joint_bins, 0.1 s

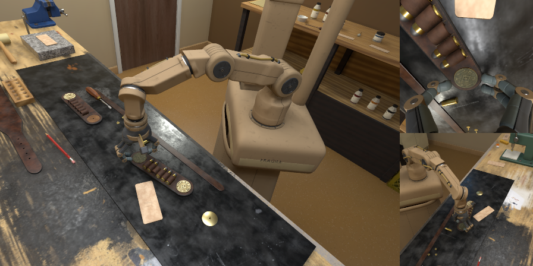R joints 68 66 48 -22 78 -28, 222 -394 21, 0 0 -100, 47 -88 0, 44, tips 0 -29 108, 10 28 109, -10 29 109. Torso joints 520. Camera 714 -256 583, -74 5 -67, -3 99 11

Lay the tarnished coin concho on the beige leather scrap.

128 130 127 128 127 128 106 128 128 128 128 128 128 128 128 128 128
